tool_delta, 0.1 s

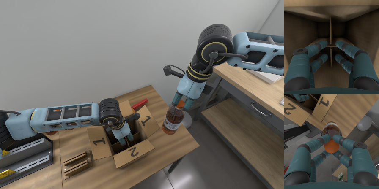R 133 351 270, -9 99 5, 48 0 88, 3, tips 20 -9 129, 19 10 130, -19 8 130, -19 -9 130. L -76 561 249, 13 99 8, 43 1 -90, 16, tips 19 16 131, 19 -16 131, -19 -16 131, -19 16 131. Base. Head 0 48. Camera 750, 0 74 67, 100 0 0

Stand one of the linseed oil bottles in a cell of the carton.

R519489441498500521497t499510496i500482490m500481490r500519490 L508497436500500500501t500501500i500500500m500499500r500500500 B500500500
